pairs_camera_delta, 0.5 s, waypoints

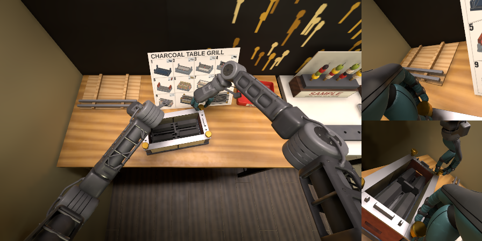R 96 -66 787, -2 41 91, -97 20 -12, 24, tips 15 26 124, 24 64 125, 6 64 126, -10 40 66. L -177 -18 766, -2 39 92, 77 59 -23, 23, tips 15 -26 125, 24 -65 125, 6 -64 126, -10 -40 66. Base. Head 1 66. Camera 824, 0 -40 -91

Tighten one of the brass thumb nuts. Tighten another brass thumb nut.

R: position x=+1 y=+1 z=+1 rotation rx=+0.2 ry=+17.2 rz=+38.5 grip=-18 thumb thumb_x=+2 thumb_y=+19 thumb_z=-5 index index_x=-2 index_y=-9 index_z=-3 middle middle_x=+0 middle_y=-9 middle_z=-4 ring ring_x=+0 ring_y=+0 ring_z=-5 | L: position x=+0 y=+1 z=+0 rotation rx=+0.0 ry=+16.5 rz=+37.4 grip=-18 thumb thumb_x=+1 thumb_y=-19 thumb_z=-6 index index_x=-1 index_y=+10 index_z=-3 middle middle_x=+0 middle_y=+6 middle_z=-3 ring ring_x=+0 ring_y=+0 ring_z=-5 | base forward=+0 left=+0 turn_left=+0.0 | head pan=+0.1 tilt=+0.0
